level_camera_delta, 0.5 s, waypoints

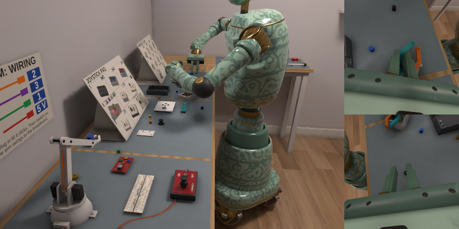R 138 483 1671, -14 70 -70, -98 -1 19, 20. L 82 514 1476, 37 66 65, 87 0 -49, 10. Base. Camera 1372, 0 43 90, 100 1 0

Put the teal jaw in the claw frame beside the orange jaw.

R500500500 L500510499500500500490 B500500500
